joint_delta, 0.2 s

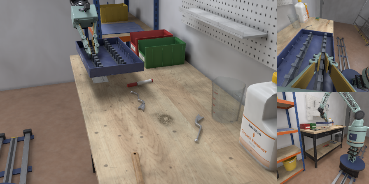R joints 59 34 116 129 -63 148, 135 -628 543, -72 -14 -68, -19 98 0, 16. Torso joints 144. Base. Camera -1220 -653 970, 89 -12 -43, -15 -99 -2

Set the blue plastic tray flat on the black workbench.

R545504497464513498484 B500500500
